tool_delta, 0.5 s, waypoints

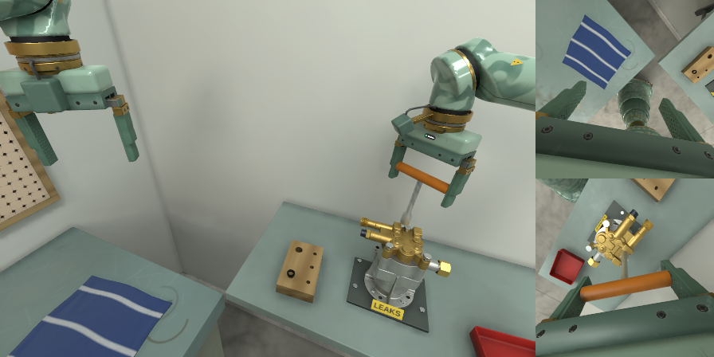R 299 277 410, 0 100 -1, -48 1 88, 104. L -269 173 340, 0 100 0, 99 0 11, 110. Base. Camera 1413, 0 54 84, 100 0 0

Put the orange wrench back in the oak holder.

R536535491500500617490 L500500500 B500500500
